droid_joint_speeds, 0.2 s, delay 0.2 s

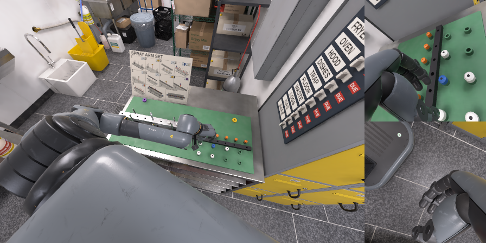R joints -38 12 -8 78 11 -55 -5, 13 -337 702, -78 0 -62, 62 1 -78, 32, tips 17 23 124, 26 71 125, 6 71 124, -15 71 121. L joints 17 55 -64 122 15 -47 38, 425 80 979, 1 1 -100, -76 65 0, 39, tips 17 -19 124, 26 -74 125, 6 -75 125, -13 -40 67. Torso joints 878. Base. Head 31 57. Camera 110 36 1619, 46 27 -84, 51 -86 0

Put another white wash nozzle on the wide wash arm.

[0.00, 0.00, 0.00, 0.00, 0.00, 0.00, 0.00, 0.68, 0.000, 0.000, 0.000, 0.000, 0.000, 0.000, 0.000, 0.000, 0.000, 0.000, 0.000, 0.000, 0.63, -0.27, -0.39, -0.40, 0.72, 0.25, -0.67, 0.59, 0.000, 0.000, 0.000, 0.000, 0.000, 0.000, 0.000, 0.000, 0.000, 0.000, 0.000, 0.000, 0.000, 0.000, 0.000, 0.00, 0.00, 0.00]
